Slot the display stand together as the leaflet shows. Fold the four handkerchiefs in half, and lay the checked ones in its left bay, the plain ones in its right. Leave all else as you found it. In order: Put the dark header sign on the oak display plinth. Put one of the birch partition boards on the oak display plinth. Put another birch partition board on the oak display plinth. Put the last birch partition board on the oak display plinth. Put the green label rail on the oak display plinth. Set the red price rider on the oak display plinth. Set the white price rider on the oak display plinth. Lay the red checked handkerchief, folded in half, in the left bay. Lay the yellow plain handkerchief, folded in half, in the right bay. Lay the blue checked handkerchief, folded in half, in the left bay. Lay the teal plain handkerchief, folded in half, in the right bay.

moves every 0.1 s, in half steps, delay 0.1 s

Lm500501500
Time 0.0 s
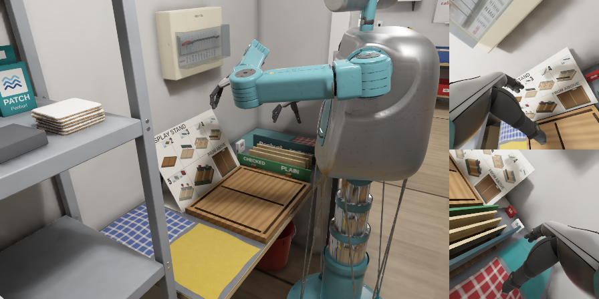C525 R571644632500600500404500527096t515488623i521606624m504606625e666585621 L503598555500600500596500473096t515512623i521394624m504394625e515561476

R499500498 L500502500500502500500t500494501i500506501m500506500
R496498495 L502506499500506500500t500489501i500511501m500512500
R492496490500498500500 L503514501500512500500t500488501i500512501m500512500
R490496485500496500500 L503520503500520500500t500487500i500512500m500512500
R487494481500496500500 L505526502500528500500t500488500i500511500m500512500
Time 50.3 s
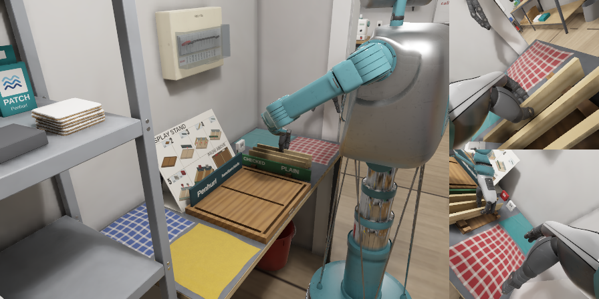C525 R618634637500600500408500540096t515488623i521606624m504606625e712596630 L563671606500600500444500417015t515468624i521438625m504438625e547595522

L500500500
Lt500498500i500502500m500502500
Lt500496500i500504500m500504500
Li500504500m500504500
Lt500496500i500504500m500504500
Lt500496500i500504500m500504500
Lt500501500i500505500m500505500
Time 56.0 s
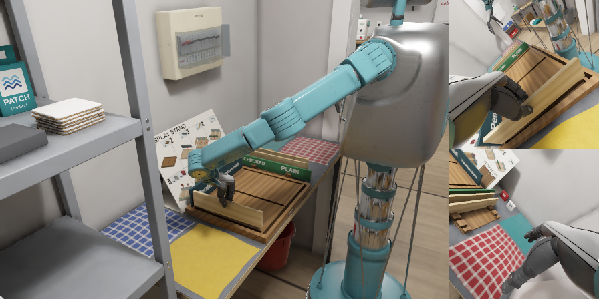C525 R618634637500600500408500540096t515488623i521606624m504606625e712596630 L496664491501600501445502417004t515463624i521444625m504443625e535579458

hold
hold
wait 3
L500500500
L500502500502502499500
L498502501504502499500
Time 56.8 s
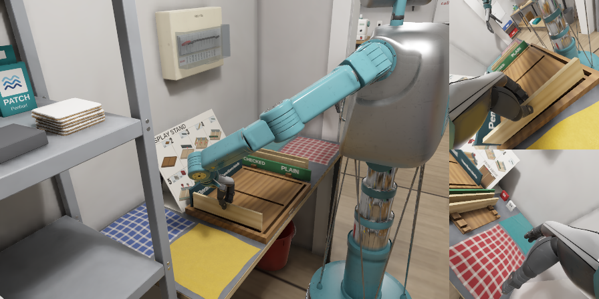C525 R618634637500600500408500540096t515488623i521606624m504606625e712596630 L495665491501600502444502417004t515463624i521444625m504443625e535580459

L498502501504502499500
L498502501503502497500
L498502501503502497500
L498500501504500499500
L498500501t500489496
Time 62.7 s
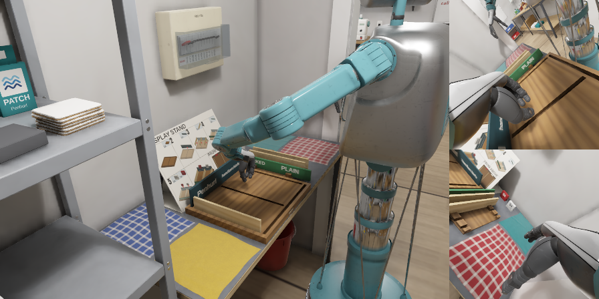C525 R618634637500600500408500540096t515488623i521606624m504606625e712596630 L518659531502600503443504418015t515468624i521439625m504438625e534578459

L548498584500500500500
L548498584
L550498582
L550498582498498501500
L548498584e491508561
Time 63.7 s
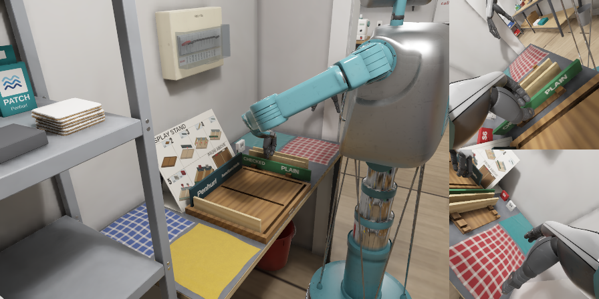C525 R618634637500600500408500540096t515488623i521606624m504606625e712596630 L545658576501600501444502417015t515468624i521439625m504438625e531584491

L550498582e511504581
L547500581e515502580
L542506572501498502500
L534512558
L521524535500500500500
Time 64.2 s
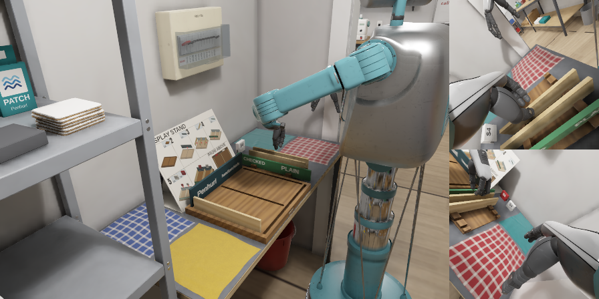C525 R618634637500600500408500540096t515488623i521606624m504606625e712596630 L556659596500600500444500417015t515468624i521439625m504438625e536586511

L509534514
L501530504
L500518500
L500508500
hold
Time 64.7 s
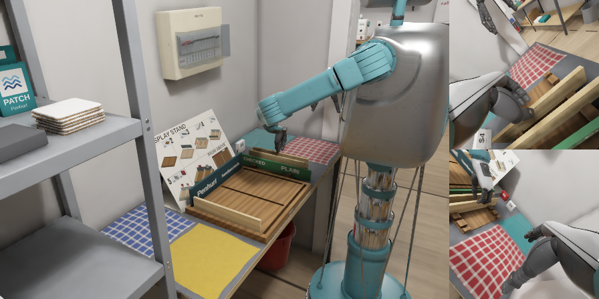C525 R618634637500600500408500540096t515488623i521606624m504606625e712596630 L558665598501600500444501417015t515468624i521439625m504438625e539590514

hold
hold
L500504500
L500508500
L502512499
L502516499
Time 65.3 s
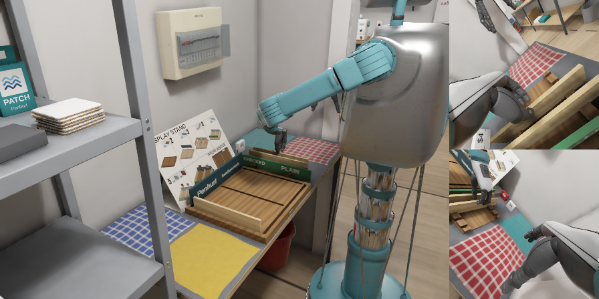C525 R618634637500600500408500540096t515488623i521606624m504606625e712596630 L558667598501600500444501417015t515468624i521439625m504438625e540591514

L500518500499500503500
L499518498
L501514497
L500510500
hold
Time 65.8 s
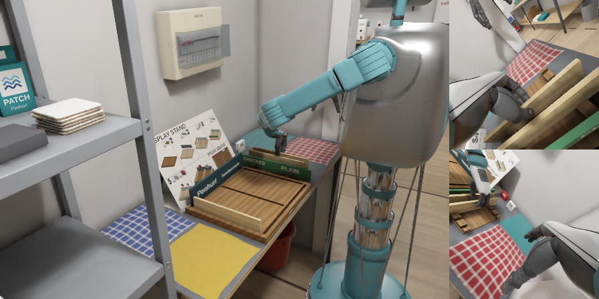C525 R618634637500600500408500540096t515488623i521606624m504606625e712596630 L558671597500600500444500417015t515468624i521439625m504438625e542593515

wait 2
Lt500498500i500502500m500502500
Lt500496500i500504500m500505500
hold
Lt500497500i500504500m500505500
Lt500497500i500504500m500505500
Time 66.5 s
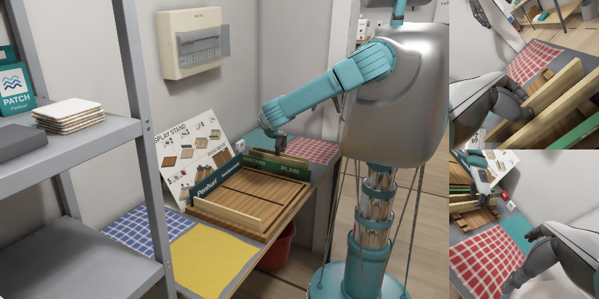C525 R618634637500600500408500540096t515488623i521606624m504606625e712596630 L558671598500600500444500417008t515465624i521442625m504442625e542593515

Lt500501500i500505500m501500500
Lt500498500i500501500m500501500
Lt501493498i500503499m500502499
Lt501487496i499505497m500504498
Lt501486496i499507497m500504498
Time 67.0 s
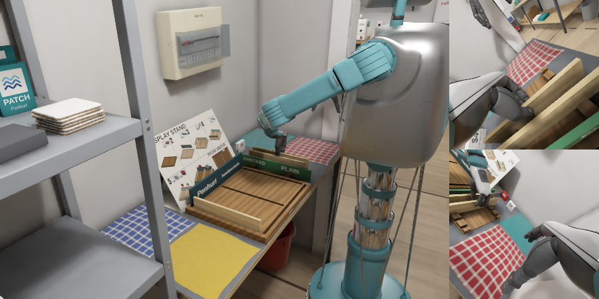C525 R618634637500600500408500540096t515488623i521606624m504606625e712596630 L558671598500600500444500417006t515465624i521444626m504444626e542593515

Lt501487496i499508497m500505498
Li500508497
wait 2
L500494500
L500486500
L500472500
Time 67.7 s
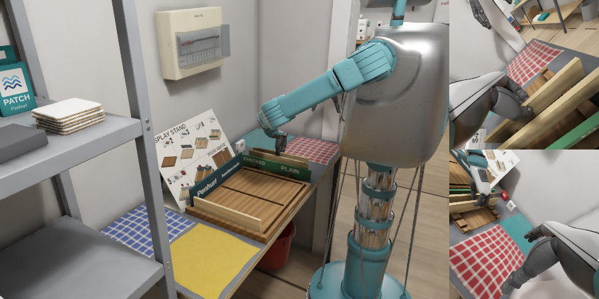C525 R618634637500600500408500540096t515488623i521606624m504606625e712596630 L558670598500600500444500417004t515464624i521445625m504444626e541592514

L500460500
L500444500e476466492
L499434496e472460489
L495436481502500499500e470462471
L492446460
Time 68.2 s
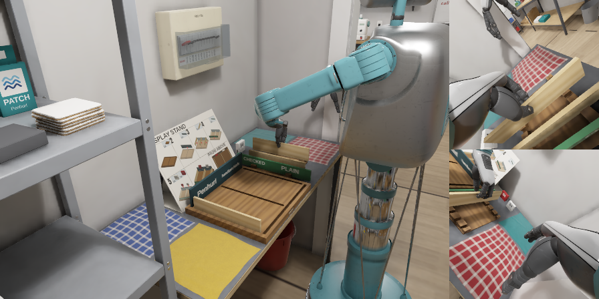C525 R618634637500600500408500540096t515488623i521606624m504606625e712596630 L557655596499600500444500417004t515464624i521445625m504444626e534584510

L486466439503500497500
L480486424
L476496417503500497500
L474498418503500497500
L468500420
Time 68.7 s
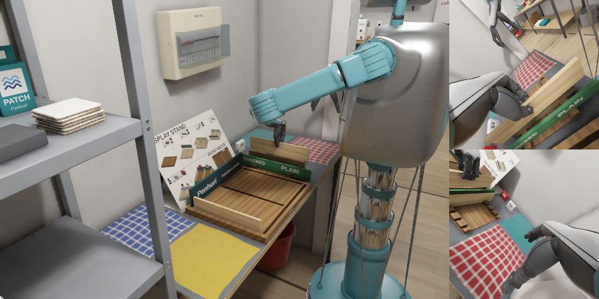C525 R618634637500600500408500540096t515488623i521606624m504606625e712596630 L552651576502600504444504417004t515464624i521445625m504444626e529581489

L465500423501500497500
L459500425e501484434
L454502428e503482439
L452502428e506484442
L452502428
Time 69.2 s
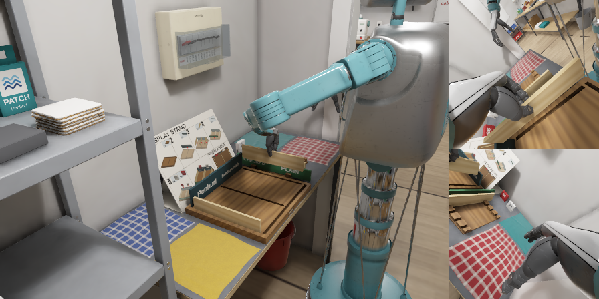C525 R618634637500600500408500540096t515488623i521606624m504606625e712596630 L541651556503600504444505417004t515464624i521445625m504444626e530577471

L453502430
L453504430
L450504429
L451508431
L455518438
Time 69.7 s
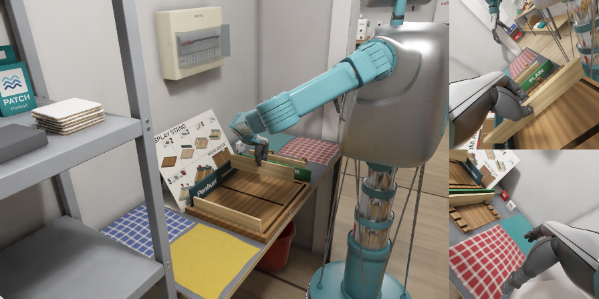C525 R618634637500600500408500540096t515488623i521606624m504606625e712596630 L528652537503600504444505417004t515464624i521445625m504444626e534574458

L461530446
L468538461
L478542474e499512509
L486538486
L493532492
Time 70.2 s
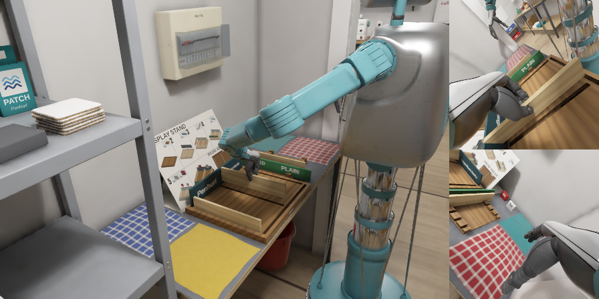C525 R618634637500600500408500540096t515488623i521606624m504606625e712596630 L520662528503600504444505417004t515464624i521445625m504444626e535577457

L497522497
L499512498
L500504500
L500502500
hold
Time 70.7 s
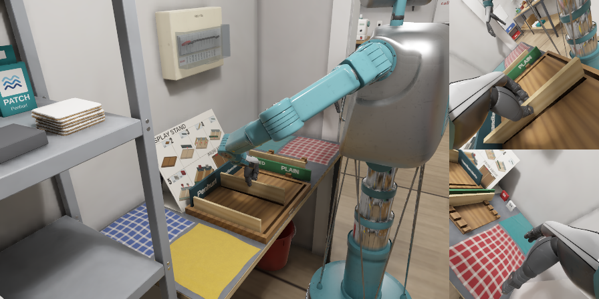C525 R618634637500600500408500540096t515488623i521606624m504606625e712596630 L520665527503600504444505417004t515464624i521445625m504444626e535579459

hold
hold
hold
L500500500499502503500
hold
L499500503499502503500
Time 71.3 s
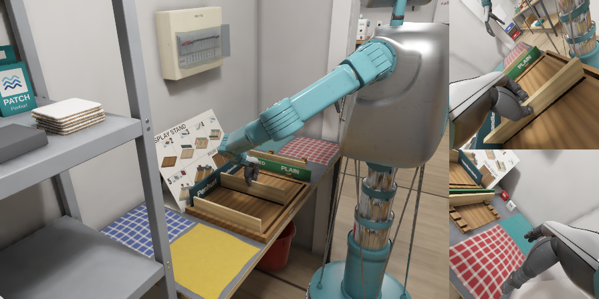C525 R618634637500600500408500540096t515488623i521606624m504606625e712596630 L520665527502600504444504418004t515464624i521445625m504444626e535579459

hold
L500500500499500503500
hold
L500500500
hold
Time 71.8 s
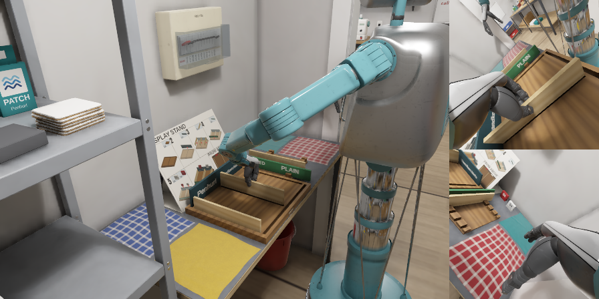C525 R618634637500600500408500540096t515488623i521606624m504606625e712596630 L519666527500600503443502418004t515464624i521445625m504444626e535579459

hold
Lm501506497
L500502500
L500504500
L500506500
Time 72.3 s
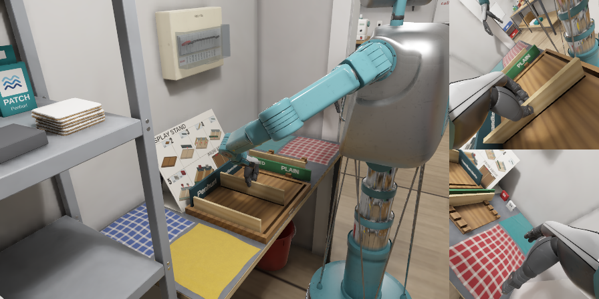C525 R618634637500600500408500540096t515488623i521606624m504606625e712596630 L519666527500600503443502418004t515464624i521445625m504444625e535579459

L500506500
L500506500
L500506500
L500506500
L502506499
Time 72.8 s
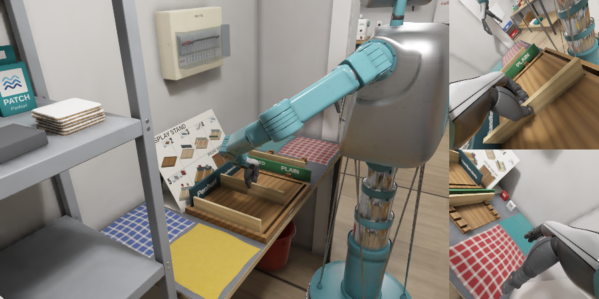C525 R618634637500600500408500540096t515488623i521606624m504606625e712596630 L519668527500600503443502418004t515464624i521445625m505444625e535580460

L502506499
L500506500
L500506500
L500506500
L500506500
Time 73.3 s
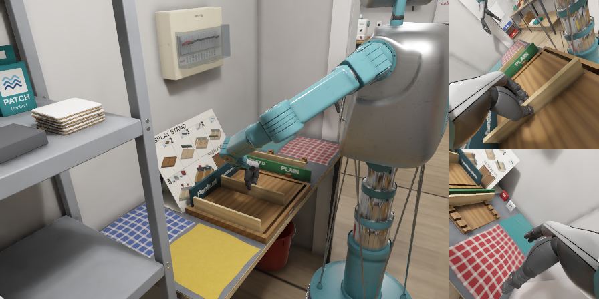C525 R618634637500600500408500540096t515488623i521606624m504606625e712596630 L520670527500600503443502418004t515464624i521445625m505444625e535581460

L500504500
L500506500
hold
L500500500
hold
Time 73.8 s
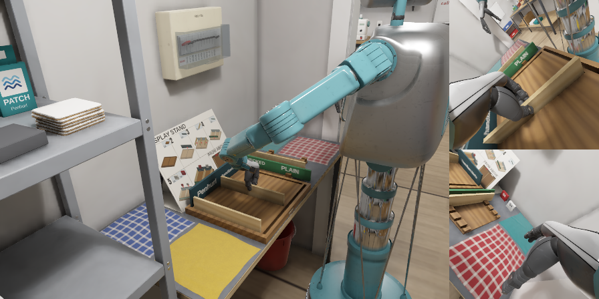C525 R618634637500600500408500540096t515488623i521606624m504606625e712596630 L520670527500600503443502418004t515464624i521445625m505445625e535582461

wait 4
Lt500489497i499506498m500504499
Lt500496499i500502499m500501499
Lt500501500i500499500m500499500
Lt500501500i500499500
Lt500502500i500498500m500498500
Lt500502500i500498500m500498500
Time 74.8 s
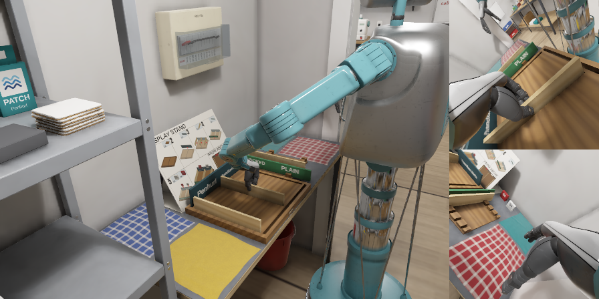C525 R618634637500600500408500540096t515488623i521606624m504606625e712596630 L520670527500600503443502418009t515466625i521443625m504442625e535582461

L499500498t500503500i500497500m500497500
Lt500502500i500497500m500496500
hold
Li500498500
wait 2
L500490500
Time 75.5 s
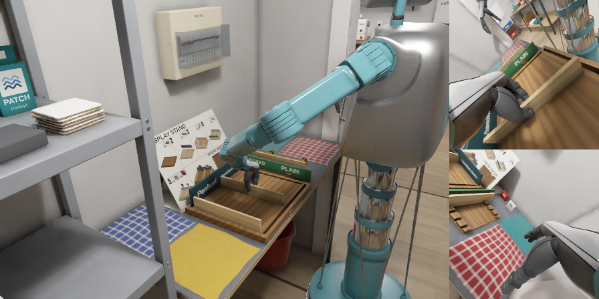C525 R618634637500600500408500540096t515488623i521606624m504606625e712596630 L520670527500600503443502418015t515468625i521439625m504438625e535582460

L501478502
L502456506
L507444514
L521458539
L536480568
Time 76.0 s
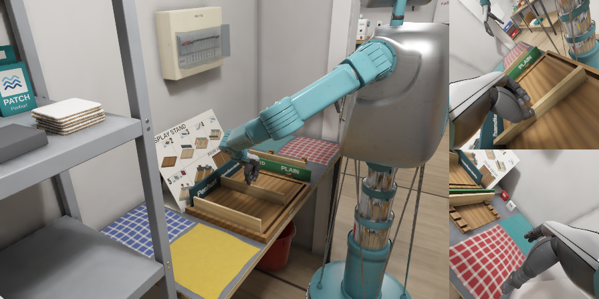C525 R618634637500600500408500540096t515488623i521606624m504606625e712596630 L521661530500600503443502418015t515468625i521438625m504438625e534577458

L544492584497500499500
L545498586e484510555
L545500586e484508559
L545498586
L547498585500500500500
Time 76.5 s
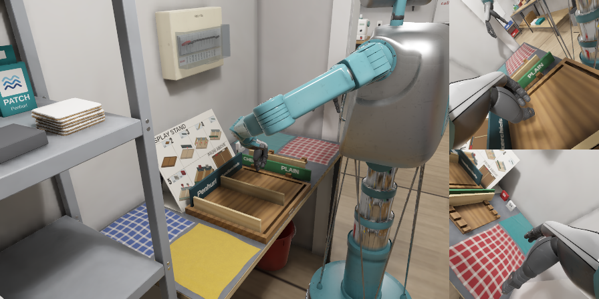C525 R618634637500600500408500540096t515488623i521606624m504606625e712596630 L532659552500600501443501418015t515468625i521438625m504438625e530580473

L544500584
L544500584
L545498586498500501500
L545498586e504504580
L543500582e508504580
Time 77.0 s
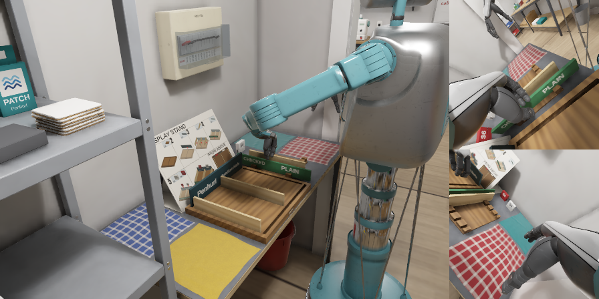C525 R618634637500600500408500540096t515488623i521606624m504606625e712596630 L545659575500600500443500418015t515468625i521438625m504438625e531583493

L539506571500498500500e515508569
L532514558e517514558
L520526535e518518538
L507534514
L501528502
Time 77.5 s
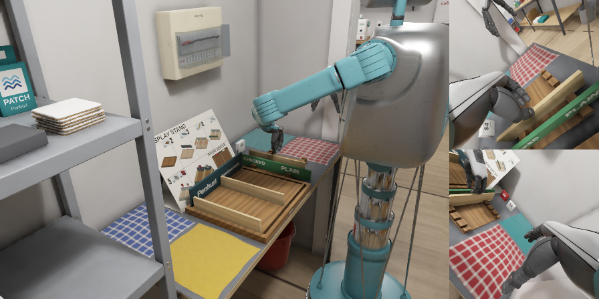C525 R618634637500600500408500540096t515488623i521606624m504606625e712596630 L553663590500600499444500417015t515468625i521438625m504438625e535587506

L499518498
L500508500
hold
L500500500
hold
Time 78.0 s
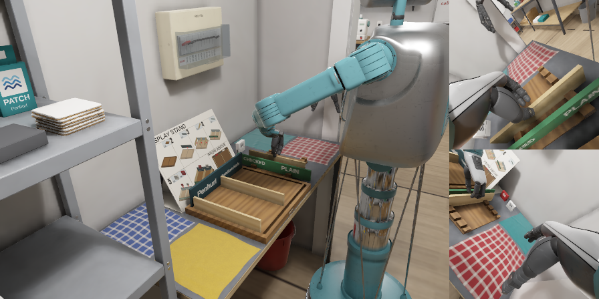C525 R618634637500600500408500540096t515488623i521606624m504606625e712596630 L553666590500600500444500417015t515468625i521438625m504438625e536589507

hold
L500504500
L500508500
L500512500
L500516500
L500518500
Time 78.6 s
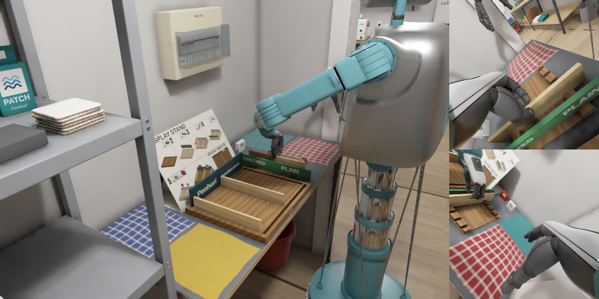C525 R618634637500600500408500540096t515488623i521606624m504606625e712596630 L553669590500600500444500417015t515468625i521438625m504438625e537590507

L497516499
L497512499
L498508501
hold
hold
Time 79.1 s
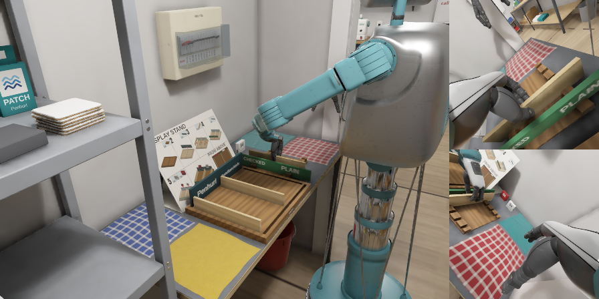C525 R618634637500600500408500540096t515488623i521606624m504606625e712596630 L552672590500600500444500417015t515468625i521438625m504438625e538592508

L500500500
hold
Lt500496500i500502500m500503500
Lt500494500i500504500m500505500
Li500504500m500505500
Lt500495500i500505500m500505500
Lt500499500i500505500m500501500
Lt500498499i500501500m500501499
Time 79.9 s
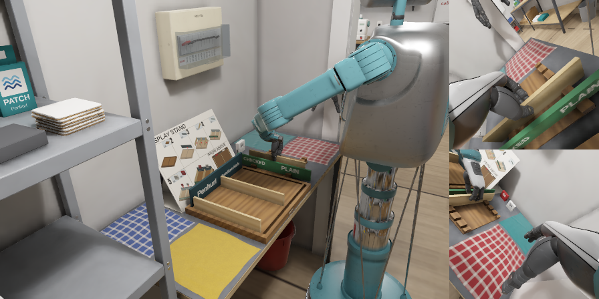C525 R618634637500600500408500540096t515488623i521606624m504606625e712596630 L552672590500600500444500417006t515464625i521443626m504443626e538592508

Lt501492497i500502498m500502498
Lt501487495i499505497m500504498
Lt501485495i499508497m500505498
hold
Lt501488496
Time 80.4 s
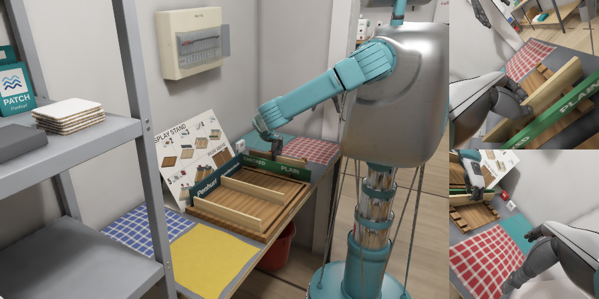C525 R618634637500600500408500540096t515488623i521606624m504606625e712596630 L552672590500600500444500417004t515462624i521443625m504443625e538592508

hold
hold
L500494500
L500488500
L500476500
L500466500
